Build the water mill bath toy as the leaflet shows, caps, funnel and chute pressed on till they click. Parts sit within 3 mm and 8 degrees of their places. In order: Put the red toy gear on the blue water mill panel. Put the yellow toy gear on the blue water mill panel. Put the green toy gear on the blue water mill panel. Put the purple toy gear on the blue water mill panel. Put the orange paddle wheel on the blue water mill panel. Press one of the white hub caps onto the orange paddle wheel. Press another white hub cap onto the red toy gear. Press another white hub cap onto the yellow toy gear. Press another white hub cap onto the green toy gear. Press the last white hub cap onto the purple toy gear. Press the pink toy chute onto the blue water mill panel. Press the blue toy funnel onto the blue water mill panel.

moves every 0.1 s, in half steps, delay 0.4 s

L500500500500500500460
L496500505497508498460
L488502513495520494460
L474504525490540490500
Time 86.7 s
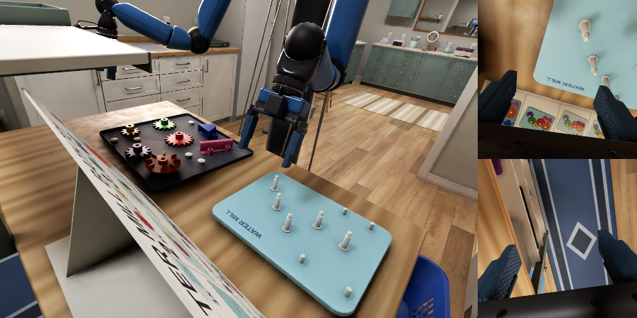C531 R381567496483598493430493571094e465532522 L522566364476592469583502444094e574537448

L461506539485560484460
L455508547480572480466
L453510550478576479500
L450510550477578478500
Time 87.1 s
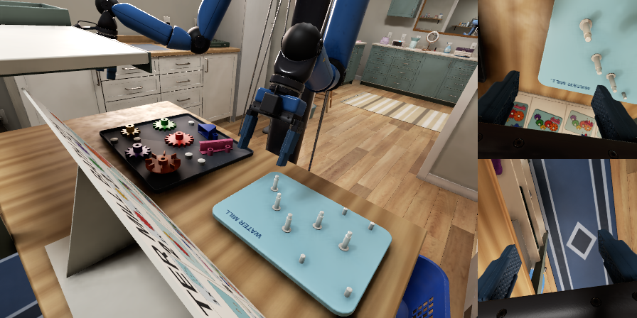C531 R381567496483598493430493571094e465532522 L520567366476592469576498435081e574537449

L452510551477580478500
L452510551477580478500
L450508550476578479500
L450508550474578478500
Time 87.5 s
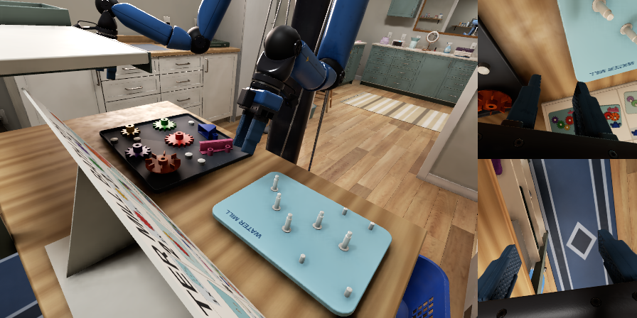C531 R381567496483598493430493571094e465532522 L510569376473591469529477407040e575538453

L450510550474578478500
L452510551473578480500
L450510550473578480500
L452510551471576478500
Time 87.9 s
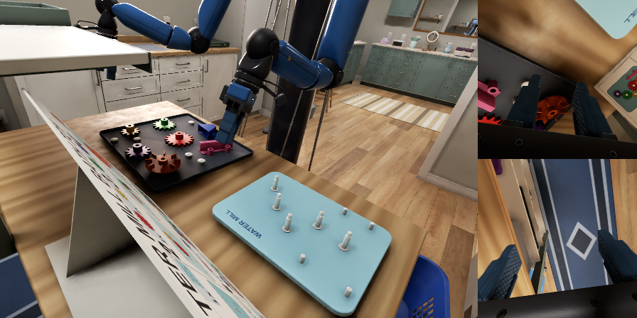C531 R381567496483598493430493571094e465532522 L499571388470590469467460415040e575538456

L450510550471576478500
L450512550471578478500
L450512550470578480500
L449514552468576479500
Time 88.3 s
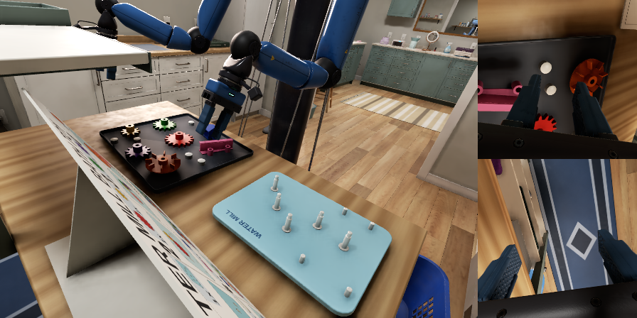C531 R381567496483598493430493571094e465532522 L487573399466589469420456459040e574538457

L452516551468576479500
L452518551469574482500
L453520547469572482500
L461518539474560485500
